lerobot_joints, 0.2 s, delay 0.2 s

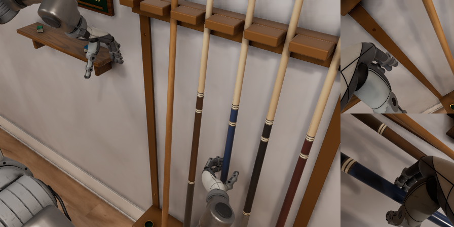R joints 2 56 -22 100 -16 9 -18, 654 -390 810, 98 -12 -14, 12 99 -1, 37, tips 14 24 134, 25 77 135, 6 78 135, -11 78 131. L joints 108 45 -61 104 -99 99 -99, 519 -4 1133, 0 0 -100, -100 0 0, 104, tips 9 10 133, 25 -112 135, 6 -113 135, -11 -113 131. Torso joints 613. Camera -60 -709 1625, 63 49 -60, 61 -79 -1
{"right_j1.pos": 2.4, "right_j2.pos": 55.9, "right_j3.pos": -22.5, "right_j4.pos": 99.9, "right_j5.pos": -16.1, "right_j6.pos": 9.0, "right_j7.pos": -18.5, "right_grip.pos": 36, "right_thumb_x.pos": 14.2, "right_thumb_y.pos": 23.9, "right_thumb_z.pos": 133.9, "right_index_x.pos": 25.1, "right_index_y.pos": 77.1, "right_index_z.pos": 135.4, "right_middle_x.pos": 6.3, "right_middle_y.pos": 77.7, "right_middle_z.pos": 135.2, "right_ring_x.pos": -11.4, "right_ring_y.pos": 78.1, "right_ring_z.pos": 131.1, "left_j1.pos": 107.5, "left_j2.pos": 44.9, "left_j3.pos": -60.9, "left_j4.pos": 104.1, "left_j5.pos": -99.3, "left_j6.pos": 99.4, "left_j7.pos": -99.3, "left_grip.pos": 100, "left_thumb_x.pos": 8.8, "left_thumb_y.pos": 9.9, "left_thumb_z.pos": 133.1, "left_index_x.pos": 24.9, "left_index_y.pos": -112.5, "left_index_z.pos": 134.8, "left_middle_x.pos": 6.5, "left_middle_y.pos": -112.6, "left_middle_z.pos": 135.3, "left_ring_x.pos": -11.4, "left_ring_y.pos": -113.3, "left_ring_z.pos": 131.3, "t1.pos": 612.6}

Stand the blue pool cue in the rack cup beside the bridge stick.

{"right_j1.pos": 0.0, "right_j2.pos": 58.1, "right_j3.pos": -21.5, "right_j4.pos": 103.0, "right_j5.pos": -16.0, "right_j6.pos": 10.0, "right_j7.pos": -17.7, "right_grip.pos": 36, "right_thumb_x.pos": 14.0, "right_thumb_y.pos": 23.9, "right_thumb_z.pos": 133.9, "right_index_x.pos": 25.1, "right_index_y.pos": 77.3, "right_index_z.pos": 135.4, "right_middle_x.pos": 6.3, "right_middle_y.pos": 77.7, "right_middle_z.pos": 135.1, "right_ring_x.pos": -11.4, "right_ring_y.pos": 78.2, "right_ring_z.pos": 130.9, "left_j1.pos": 107.5, "left_j2.pos": 44.9, "left_j3.pos": -60.9, "left_j4.pos": 104.1, "left_j5.pos": -99.3, "left_j6.pos": 99.4, "left_j7.pos": -99.3, "left_grip.pos": 100, "left_thumb_x.pos": 8.8, "left_thumb_y.pos": 9.9, "left_thumb_z.pos": 133.1, "left_index_x.pos": 24.9, "left_index_y.pos": -112.5, "left_index_z.pos": 134.8, "left_middle_x.pos": 6.5, "left_middle_y.pos": -112.6, "left_middle_z.pos": 135.3, "left_ring_x.pos": -11.4, "left_ring_y.pos": -113.3, "left_ring_z.pos": 131.3, "t1.pos": 612.6}
